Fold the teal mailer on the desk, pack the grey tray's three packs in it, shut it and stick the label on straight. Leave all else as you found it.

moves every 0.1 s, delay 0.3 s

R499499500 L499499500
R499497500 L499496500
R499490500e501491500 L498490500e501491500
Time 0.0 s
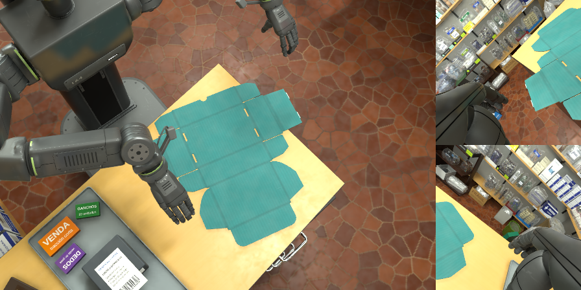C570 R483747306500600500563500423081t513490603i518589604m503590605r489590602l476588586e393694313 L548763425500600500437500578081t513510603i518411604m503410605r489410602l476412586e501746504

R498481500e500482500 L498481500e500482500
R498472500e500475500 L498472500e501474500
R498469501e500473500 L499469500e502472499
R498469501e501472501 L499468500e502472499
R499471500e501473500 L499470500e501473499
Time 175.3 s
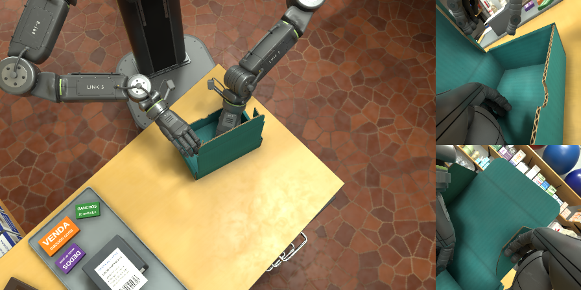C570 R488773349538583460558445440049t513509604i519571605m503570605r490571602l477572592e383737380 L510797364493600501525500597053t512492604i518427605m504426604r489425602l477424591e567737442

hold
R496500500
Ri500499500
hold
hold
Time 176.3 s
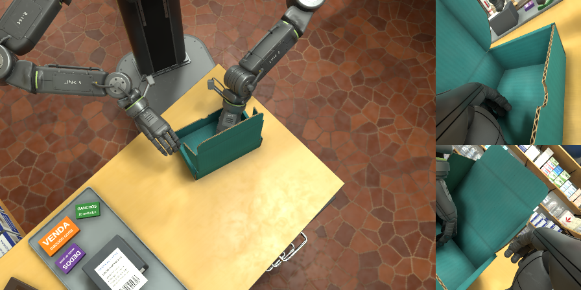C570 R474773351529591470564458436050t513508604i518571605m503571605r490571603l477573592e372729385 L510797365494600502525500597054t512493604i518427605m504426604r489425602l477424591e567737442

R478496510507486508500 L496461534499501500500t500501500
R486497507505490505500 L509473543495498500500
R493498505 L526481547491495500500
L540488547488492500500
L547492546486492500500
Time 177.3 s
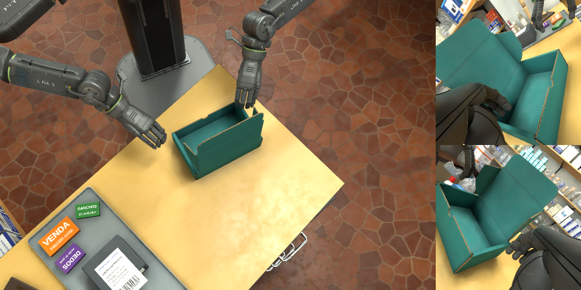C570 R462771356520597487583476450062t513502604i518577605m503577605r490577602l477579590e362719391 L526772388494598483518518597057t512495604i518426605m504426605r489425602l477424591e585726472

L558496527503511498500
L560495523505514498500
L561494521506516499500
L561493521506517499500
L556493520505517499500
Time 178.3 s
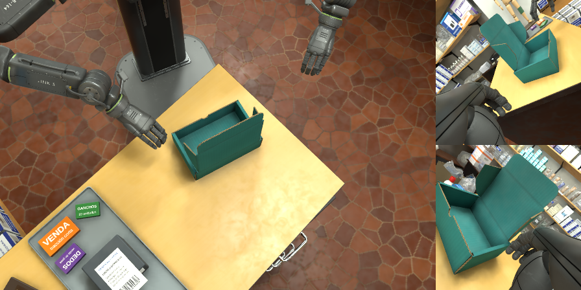C570 R463771356520597487583476450062t513502604i518577605m503577605r490577602l477579590e363719391 L574768411492598484541518589057t512495604i518426605m504426605r489425602l477424591e585717511

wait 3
R499499501
hold
hold
R499499501 B500497501
B501487504
B501473508
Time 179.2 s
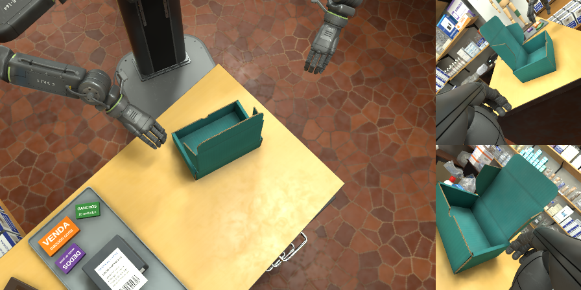C570 R463771357520597487583476450062t513502604i518577605m503577605r490577602l477579590e362719391 L575768412492598484543518588057t512495604i518426605m504426605r489425602l477424591e585717511

B502460511
B503450514
B503444516
B503441517
B504441517
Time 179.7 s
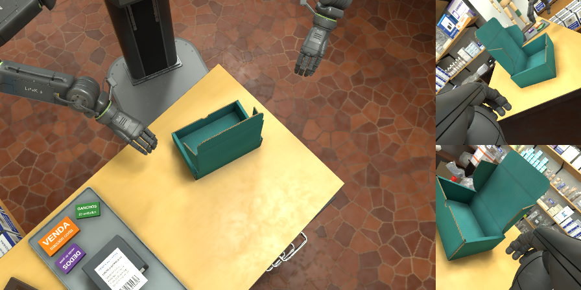C570 R456771352520597487584476452062t513502604i518577605m503577605r490577602l477579590e355719384 L568768410492598484541518589057t512495604i518426605m504426605r489425602l477424591e575717509

B504444516
B503452514
B502462511
B501475507
B500489503
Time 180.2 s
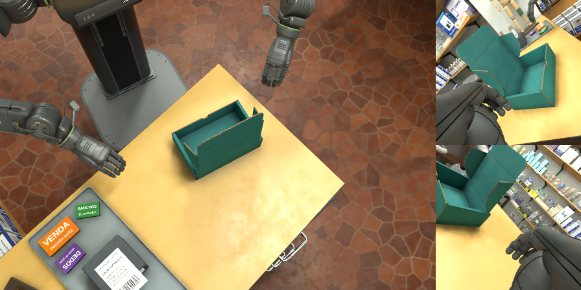C570 R434771335522597489587476458062t513502604i518577605m503577605r490577602l477579590e334719362 L542768400494598484535518592057t512495604i518426605m504426605r489425602l477424591e546717501

L503501503500500500500
hold
hold
hold
hold
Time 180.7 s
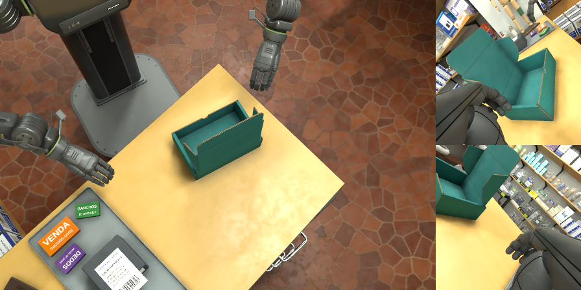C570 R430771331522597489588476460062t513502604i518577605m503577605r490577602l477579590e326719354 L536768398494598484533518593057t512495604i518426605m504426605r489425602l477424591e535717498

L498499500
hold
hold
hold
hold
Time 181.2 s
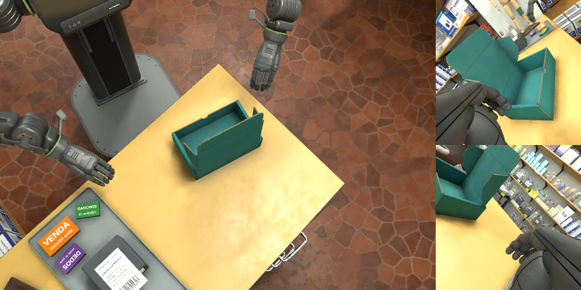C570 R429771331522597490588476459062t513502604i518577605m503577605r490577602l477579590e326719354 L536768398494598484533517593057t512495604i518426605m504426605r489425602l477424591e535717498

R492500482501502502500t500503500i500498500m500499500r500498500l500498501
R485500463502505504500t500508500i500496500m500498500
R479501448503507505500t500502500i500498500r500499500
R478501444504508505500r500499500
R477501443504508505500
R477500443503508506500
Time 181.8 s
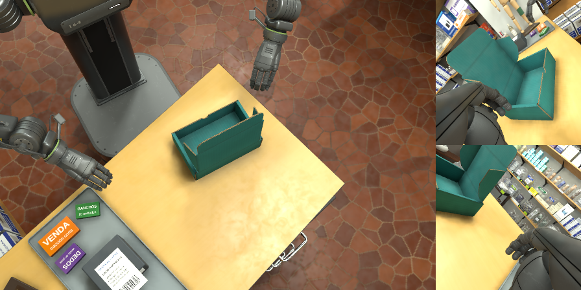C570 R427771326519598490588478457059t513504604i518575605m503576605r490576602l477577591e326719354 L536768398494598484533517593057t512495604i518426605m504426605r489425602l477424591e535717498

R477500444503508506500
R478500444503507506500
R478500443503507506500
R478500443503508506500e524498486
R478501444503508506500e528497485
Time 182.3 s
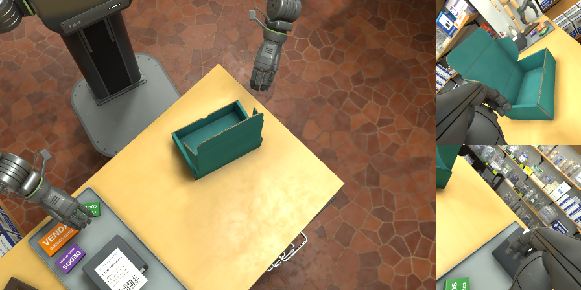C570 R418772301510599495584488446058t512505604i518574605m503575605r490575602l477577591e329717352 L536768398494598484533517593057t512495604i518426605m504426605r489425602l477424591e535717498

R479500447502508505500
R485500463501505504500
R492499481
hold
hold
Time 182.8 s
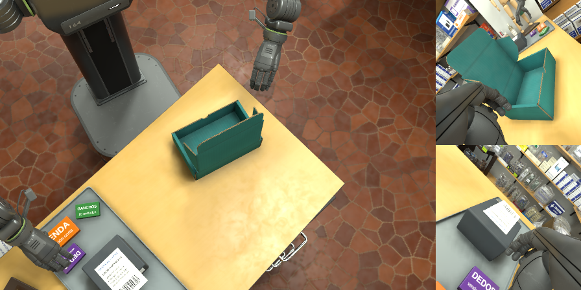C570 R408773277502600500578498437058t512504604i518574605m503575605r490575602l477577591e339717346 L536768398494598484533517593057t512495604i518426605m504426605r489425602l477424591e535717498

hold
hold
R501519502
R503537503500501500500
R502551504
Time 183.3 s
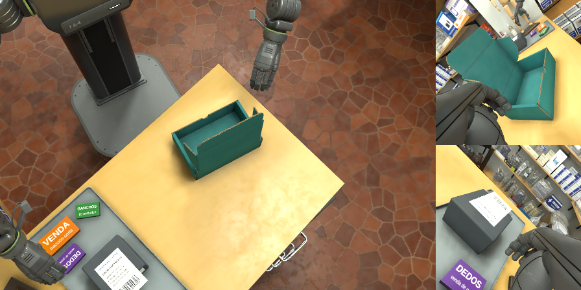C570 R406773272500600500577500436058t512504604i518574605m503575605r490575602l477577591e342717345 L536768398494598484533517593057t512495604i518426605m504426605r489425602l477424591e535717498

R501552502
R499544502
R500534501
R499520501
hold
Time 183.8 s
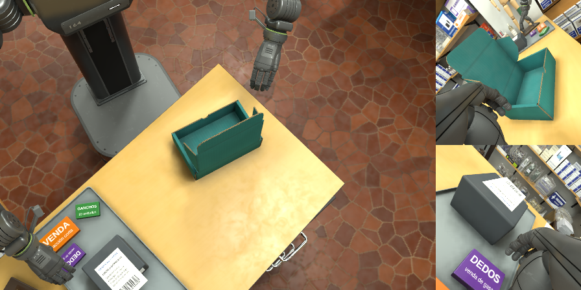C570 R407789273500600500576500435058t512504604i518574605m503575605r490575602l477577591e345723344 L536768398494598484533517593057t512495604i518426605m504426605r489425602l477424591e535717498

hold
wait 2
Rt500506500i500494500m500494500r500495500l500495501
Rt500512500i500488500m500489500r500489500l500489501
Rm500488500r500489500l500489500
Rt500505500i500498500m500499500r500494500l500495499
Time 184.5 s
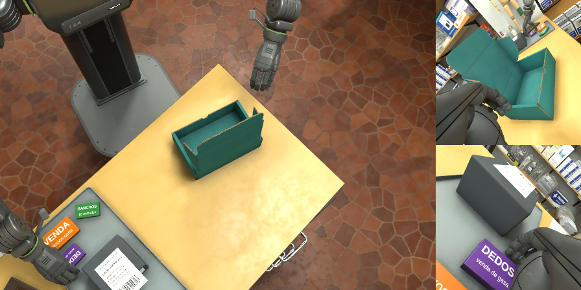C570 R407796273500600500576500435058t512504604i518574605m503575605r490575602l477577591e347728344 L536768398494598484533517593057t512495604i518426605m504426605r489425602l477424591e535717498

Rt501508499i500498500m500501500r500497500l500499499
Rt501512498i500496499m500501499
Rm500498499
Rt500511499i499491499m500495499r500497500l500497500
hold
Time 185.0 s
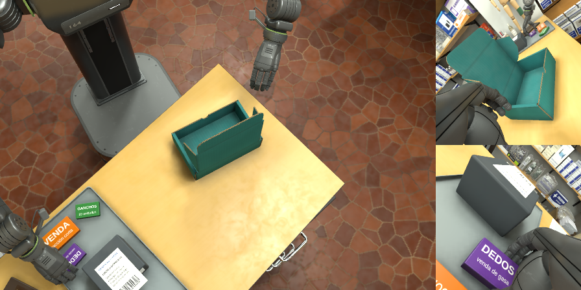C570 R407796273500600500576500435043t513512604i518567605m503568605r490565603l477565591e347728344 L536768398494598484533517593057t512495604i518426605m504426605r489425602l477424591e535717498

hold
Ri500492499
hold
hold
R500484501
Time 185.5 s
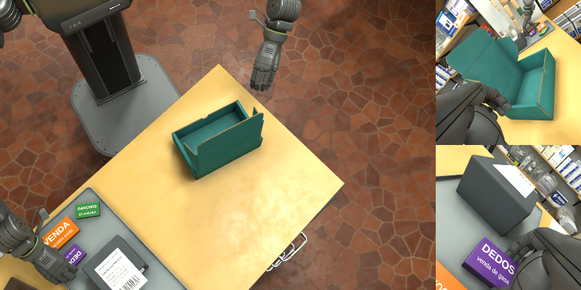C570 R407796273500600500576500435041t513513605i517566605m503567605r489562603l477563591e347728344 L536768398494598484533517593057t512495604i518426605m504426605r489425602l477424591e535717498

R500467501e493483501
R500449501e490475501
R500441504e489474501
R508445515500498500500e487477504
R516456528500496500500e486480505
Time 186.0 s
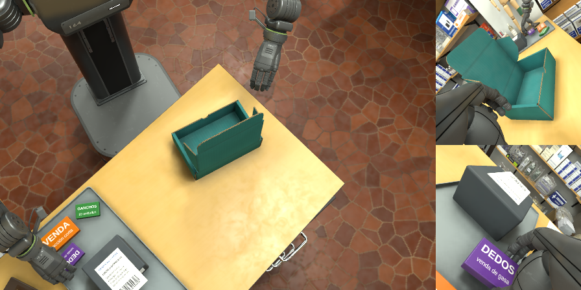C570 R407790273500600500576500435041t512513605i518566605m503567605r489562603l477563591e346725344 L536768398494598484533517593057t512495604i518426605m504426605r489425602l477424591e535717498

R525473542500494500500
R531488552500492499500
R535497558500492499500
R536501560501491499500
R536502560501491499500
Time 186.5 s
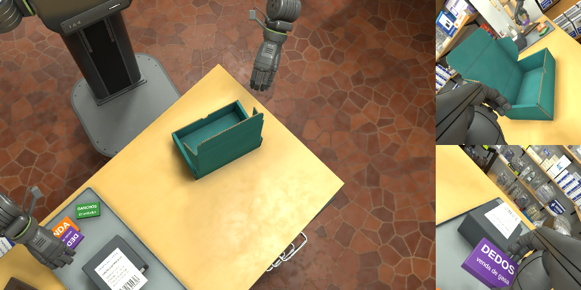C570 R413771283500600499579500439041t512513605i518566605m503567605r489562603l477563591e340716346 L536768398494598484533517593057t512495604i518426605m504426605r489425602l477424591e535717498

R536502560501491499500
R536502560500491499500e511499494
R536502560500491499500e515498493
R535502560500491499500e519499491
R535502560500492499500e523500490
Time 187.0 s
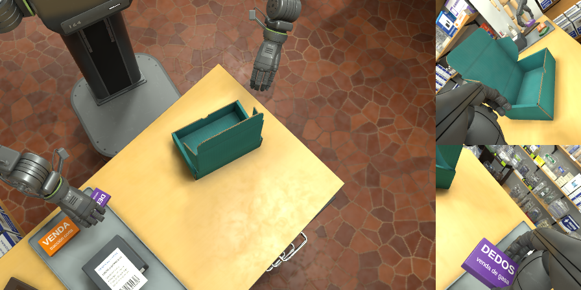C570 R429771307501600499586499449041t512513605i518566605m503567605r489562603l477563591e339715346 L536768398494598484533517593057t512495604i518426605m504426605r489425602l477424591e535717498

R535502559500492499500e527502489
R535502559501492499500
R535502559501491499500
R536501559500491499500
R538501557500493499500
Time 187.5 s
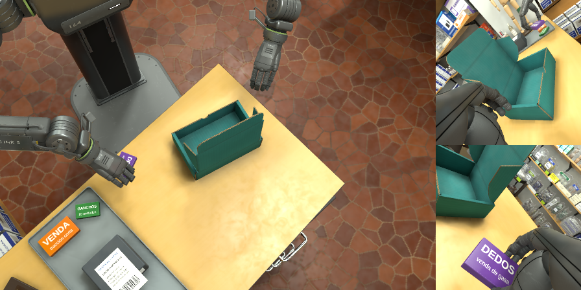C570 R444772332502600498592498460041t512513605i518566605m503567605r489562603l477563591e347715343 L536768398494598484533517593057t512495604i518426605m504426605r489425602l477424591e535717498

R541501553500496499500
R548502545500501499500e563509497
R556502536500506499500e571509502
R560503528500511499500e574509508
R560504521500515499500e572510514
